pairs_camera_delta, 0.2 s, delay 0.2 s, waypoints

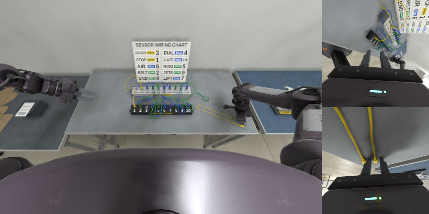R 568 99 741, 51 63 58, 46 -78 44, 24. L -364 -55 561, 65 17 74, 53 -79 -29, 28. Base. Head 0 60. Camera 708, 0 -49 -87

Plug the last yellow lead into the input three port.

R: position x=+0 y=+0 z=+0 rotation rx=+0.2 ry=-0.5 rz=-0.4 grip=-24 | L: position x=+0 y=+0 z=+0 rotation rx=+0.4 ry=+0.0 rz=+0.3 | base forward=+0 left=+0 turn_left=+0.0 | head pan=-0.1 tilt=+0.0
